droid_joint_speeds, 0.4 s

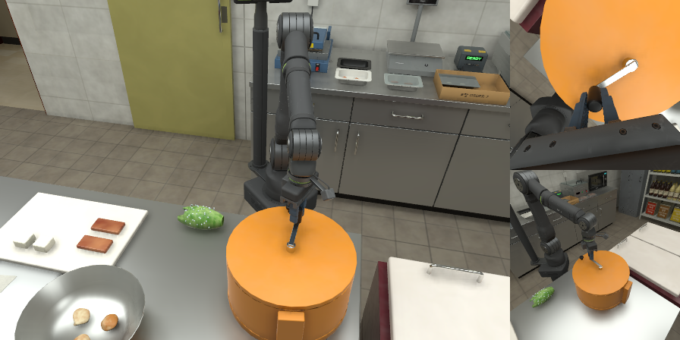R joints 32 4 102 -1 74 -54, 336 -199 226, -1 0 -100, 38 -92 0, 24. Camera 924 -699 951, -68 42 -60, 53 85 0

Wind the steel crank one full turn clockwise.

[-0.22, 0.16, -0.17, 0.00, 0.01, 1.62, 1.00]
